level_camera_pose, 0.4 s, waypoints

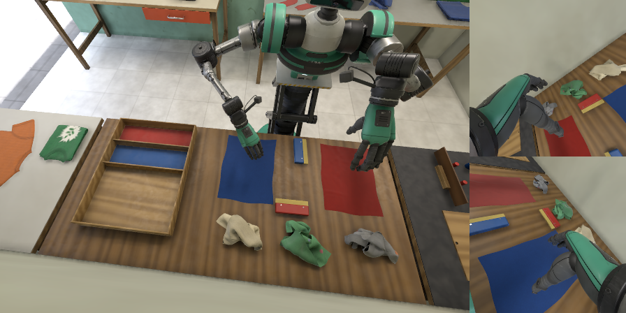R 90 798 496, 15 97 17, 50 7 -86, 96, tips 15 -12 123, 21 106 124, 4 106 125, -13 107 122, -28 104 102. L 337 507 302, 0 100 0, 12 0 99, 96, tips 15 12 123, 21 -106 124, 4 -106 125, -13 -107 122, -28 -104 102. Base. Camera 962, 1 88 48, 100 -1 0
R523699374515597517550507414096t500500500i500500500m500500500r500500500l500500500 L584627326500600500512500599096t500500500i500500500m500500500r500500500l500500500 B500500500

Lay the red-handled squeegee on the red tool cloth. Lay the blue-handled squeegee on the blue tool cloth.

R562711379508599512586499450096 B501500499
